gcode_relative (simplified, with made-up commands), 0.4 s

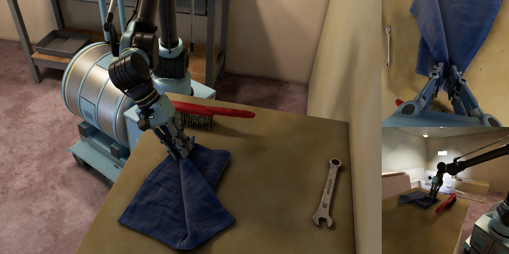R 693 -451 925, 51 14 -85, -81 -24 -53, 18. Camera 1170 -993 1640, -47 58 -66, 78 63 0

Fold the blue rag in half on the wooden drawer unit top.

G91 G1 X-18.5 Y-10.1 Z24.9 A-1.5 B2.0 C4.5 S18.1
